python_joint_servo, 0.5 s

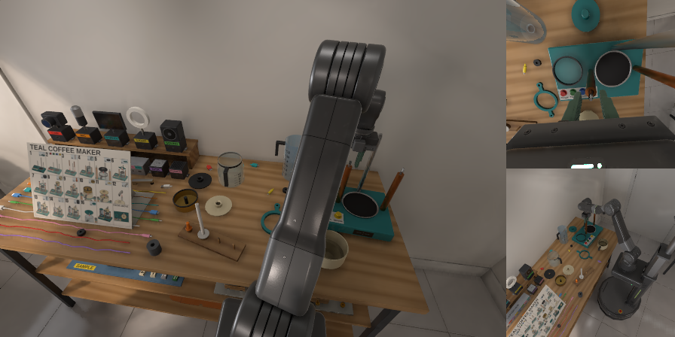R joints 16 46 63 0 70 -10, 623 -224 251, 1 0 -100, -9 -100 0, 32. Torso joints 529. Base. Camera -84 12 780, 76 12 -64, 15 -99 0
arm.servo_j([0.271, 0.806, 1.106, -0.001, 1.218, -0.177])
arm.gripper.move(0.032)
torso.move(0.529)
base.move(0.000, 0.000, 0.000)

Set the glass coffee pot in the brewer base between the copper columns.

arm.servo_j([0.133, 0.740, 1.149, -0.003, 1.247, -0.053])
arm.gripper.move(0.036)
